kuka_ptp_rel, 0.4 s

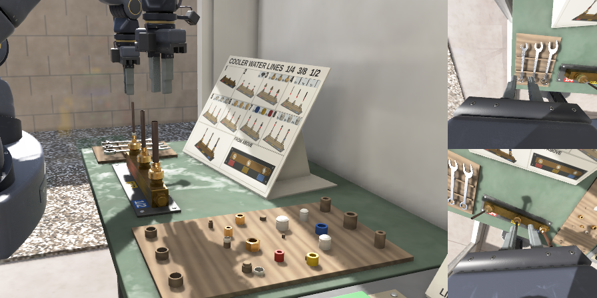R joints -36 55 19 73 -30 72 35, 423 151 999, 0 0 -100, 47 -88 0, 25. L joints 27 24 -10 89 -14 56 -29, 409 492 950, 0 0 -100, 0 -100 0, 24. Torso joints 530. Base. Camera 195 -843 1131, 34 91 -26, 94 -35 1

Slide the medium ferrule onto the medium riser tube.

R: PTP_REL {A1 10.09, A2 -5.56, A3 -2.50, A4 10.64, A5 -1.36, A6 -7.60, A7 -6.22}
L: PTP_REL {A1 0.04, A2 0.01, A3 0.00, A4 -0.02, A5 0.02, A6 0.00, A7 -0.05}
